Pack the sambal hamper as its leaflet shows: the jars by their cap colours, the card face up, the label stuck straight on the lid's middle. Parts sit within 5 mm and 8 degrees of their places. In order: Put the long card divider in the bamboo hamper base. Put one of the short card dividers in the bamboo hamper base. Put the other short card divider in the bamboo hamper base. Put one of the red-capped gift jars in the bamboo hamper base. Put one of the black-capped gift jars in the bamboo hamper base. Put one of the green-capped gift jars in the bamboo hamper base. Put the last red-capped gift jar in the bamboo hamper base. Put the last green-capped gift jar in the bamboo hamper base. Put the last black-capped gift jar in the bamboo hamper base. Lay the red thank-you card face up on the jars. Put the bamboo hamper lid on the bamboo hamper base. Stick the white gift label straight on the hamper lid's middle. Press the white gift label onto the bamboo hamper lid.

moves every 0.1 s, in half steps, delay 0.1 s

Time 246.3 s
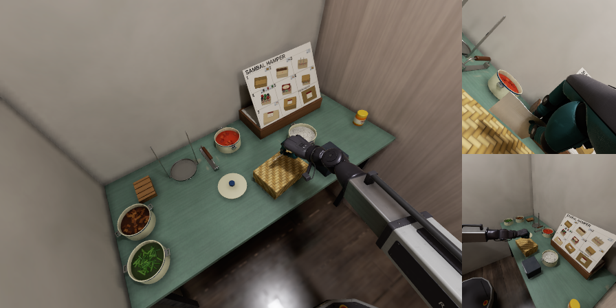C551 R530674389477587544441452565000t515543621i522554621m506552623r492528564l483531556e568638327

hold
hold
hold
R503514500503500502500
R506526499506500502500
R507528498506500502500
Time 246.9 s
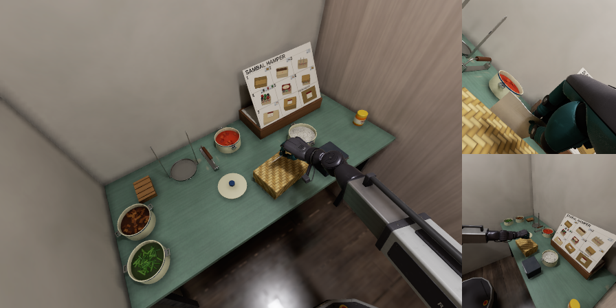C551 R531677388475586545441450563000t515543621i522554621m506552623r492528564l483531556e569642327

R504522498
R501514498498502499500m499489494
R501508498494502495500
R501508496491500493500
R502510494487498490500m502488493
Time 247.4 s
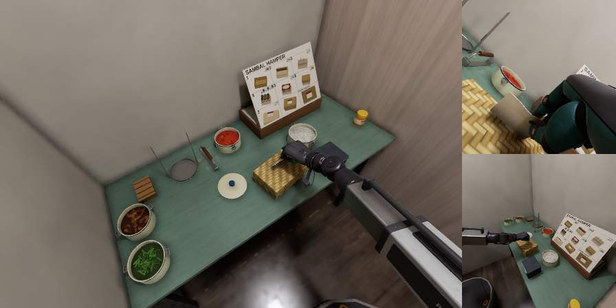C551 R532681387478587544441452565000t514543621i522554621m503552623r492528564l483531556e569644326

R505512494484500488500
R507512495483500486500
R504514495481500485500
R502514497480500484500
R501512498481500482500
